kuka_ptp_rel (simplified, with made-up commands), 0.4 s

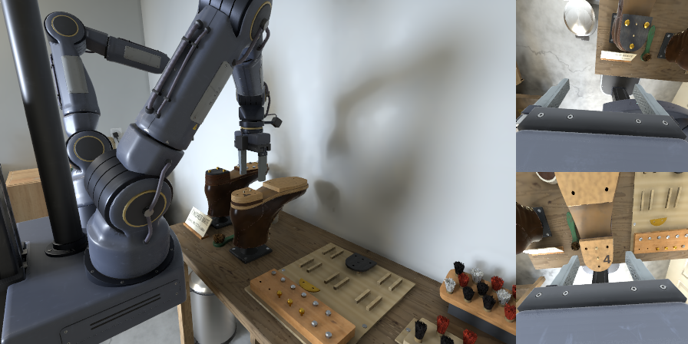R joints -7 30 26 101 -33 66 48, 422 -70 258, 0 0 -100, -1 -100 0, 79. L joints -6 1 -1 107 -21 75 11, 363 258 341, 0 0 -100, 0 -100 0, 110. Torso joints 581. Base. Camera -43 -671 473, 61 75 -27, 78 -63 0

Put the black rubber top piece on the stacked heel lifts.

R: PTP_REL {A1 8.79, A2 2.26, A3 -2.15, A4 -7.09, A5 -1.46, A6 0.83, A7 -12.29}
R: GRIP(74.5)
